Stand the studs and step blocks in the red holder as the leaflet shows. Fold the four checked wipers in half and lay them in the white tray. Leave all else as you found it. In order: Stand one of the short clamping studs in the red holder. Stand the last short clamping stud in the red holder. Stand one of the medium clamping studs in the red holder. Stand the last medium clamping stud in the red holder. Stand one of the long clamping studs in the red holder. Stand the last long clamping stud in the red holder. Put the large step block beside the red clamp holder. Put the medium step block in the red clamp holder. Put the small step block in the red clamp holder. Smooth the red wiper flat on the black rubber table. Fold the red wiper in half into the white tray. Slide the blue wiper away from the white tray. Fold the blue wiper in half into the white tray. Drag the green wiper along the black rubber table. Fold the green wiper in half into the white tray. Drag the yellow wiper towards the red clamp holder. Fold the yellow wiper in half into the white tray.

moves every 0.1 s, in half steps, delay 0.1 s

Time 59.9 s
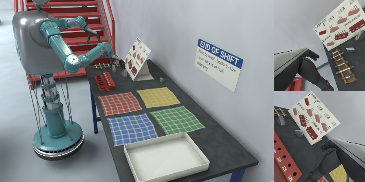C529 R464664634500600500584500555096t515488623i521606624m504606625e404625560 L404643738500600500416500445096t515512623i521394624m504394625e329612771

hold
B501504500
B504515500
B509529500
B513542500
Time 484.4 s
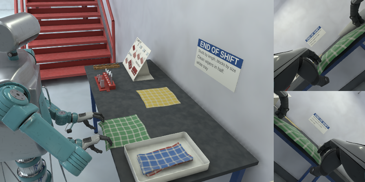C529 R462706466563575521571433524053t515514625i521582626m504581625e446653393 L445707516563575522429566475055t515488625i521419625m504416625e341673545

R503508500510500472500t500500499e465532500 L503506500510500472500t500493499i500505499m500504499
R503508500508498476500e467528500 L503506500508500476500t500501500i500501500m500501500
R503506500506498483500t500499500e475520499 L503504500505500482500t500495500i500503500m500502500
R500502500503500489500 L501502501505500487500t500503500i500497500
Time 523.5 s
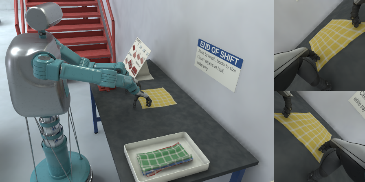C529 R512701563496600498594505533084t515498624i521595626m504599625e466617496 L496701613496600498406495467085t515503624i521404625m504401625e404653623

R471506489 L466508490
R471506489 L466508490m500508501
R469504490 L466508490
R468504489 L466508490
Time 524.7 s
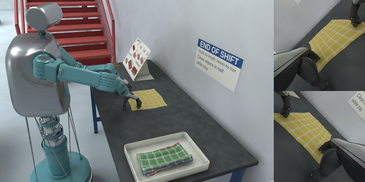C529 R495701557495600498594505533083t515498624i521595626m504595625e466617485 L478701607496600498406496467083t515503624i521404625m504404625e390663626

R471504489 L465508489m499506500
R471504489m500497501 L466508490
R472504490 L469506490
R475504490 L473506492
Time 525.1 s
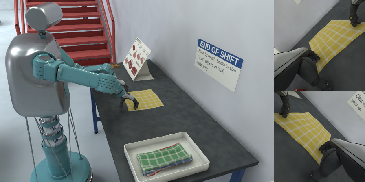C529 R490701555495600498594505533083t515498624i521595626m504596626e466617482 L472701605496600498406495467083t515503624i521404625m504405625e385666626

R480506493m501496500 L479506495
R487506495 L486506497m501504501
R492506497
Lm501504501
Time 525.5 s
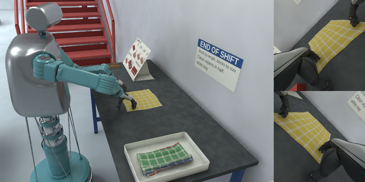C529 R487701554495600498594505533083t515498624i521595626m504597625e466618481 L469701604495600498406495467083t515503624i521404625m504405625e383667627

L496508498
Rm500495500 Lm500504500
B499500500
Lm500503500 B490500500
B475500500
Rm500493501 B461500500
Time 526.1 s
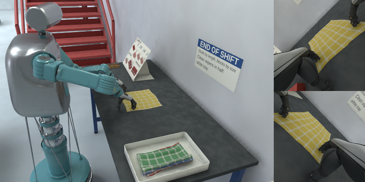C529 R486701554495600498594505533084t515498624i521595626m504598625e464618480 L468701604496600498406495467084t515503624i521404625m504403625e381667626

Rm500492501 Lm501508501 B453500500
Rm500492501 Lm501509501 B453500500
Rm500494500 B462500500
Lm500508501 B479500500
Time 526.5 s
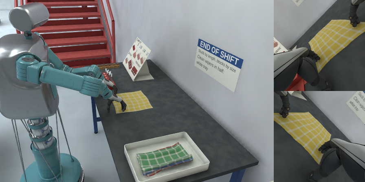C529 R467701547495600498594505533083t515498624i521595626m504595625e447618474 L450701597496600498406495467084t515503624i521404625m504403625e364667620

hold
Rm500498500
Rm500500501 Lm500503500
Ri500501500m500504501 Lm500499500
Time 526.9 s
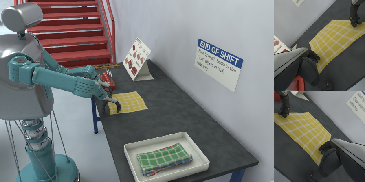C529 R462701546495600498594505533079t515498624i521595626m504588625e442618473 L445701596495600498406495467081t515503624i521404625m504410625e358667618

Rm500506501 Lm500497500
Rm500507501 Lm499496501
Rm500509501 Lm499495501
Rm500510500 Lm499494501
Rm500511500 Lm499494501
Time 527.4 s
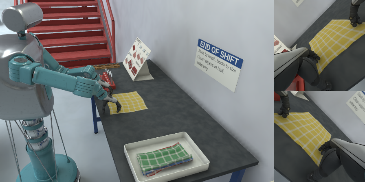C529 R462701545495600498594505533080t515498624i521596626m504589625e442618473 L445701595495600498406495467081t515503624i521404625m504409625e359667618

Rm500512500 Lm500493500
R501502501500500500500m500512500 L501502501500500500500m500492500
Lm500491500
R503502500m501509500 Lm500492500
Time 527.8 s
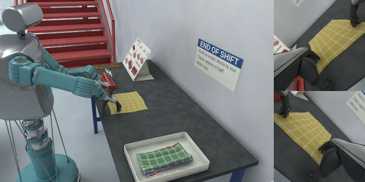C529 R462701545495600498594505533084t515498624i521596626m504597625e442618473 L445701595496600498406495467083t515503624i521404625m504405625e358667618

hold
Rm501505500
Rm500503500
Lm500497500
Rm500502500
R501504501m500501500 L501504501
R496504498 L496506498m500498500
R490504495m500500499 L489506497
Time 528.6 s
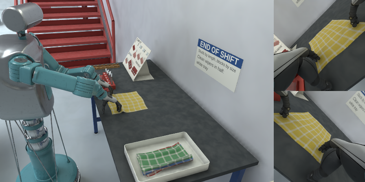C529 R462701545495600498594505533085t515498624i521596626m504599625e442618473 L445701595496600498406495467084t515503624i521404625m504403625e358667618

R480504493m500498500 L480506493
R472504490m500495500 L472506490m500501501
R467504487m500494501 L467506487m500505501
R467504487m500493501 L464506487m500508501
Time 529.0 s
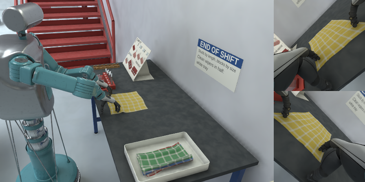C529 R459701544496600498594505533086t515498624i521596626m504602624e441619471 L442701594496600498406496467087t515503624i521404625m504396625e356668618

R467504487m500492501 L465506489m500509501
R465504489m500492501 L465506489m500511501
R464504487m500491501 L465506489m500510500
R464504487 L464506487m500511500
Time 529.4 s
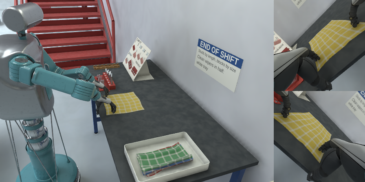C529 R452701542496600498594504533085t515498624i521596626m504600625e441620469 L435701592497600499406497467086t515503624i521404625m504399625e351670619

R464504487m500492500 L464506487
R464504487m500492500 L465506489m500508501
R467504487 L465506489m500507501
R467504487 L464506487
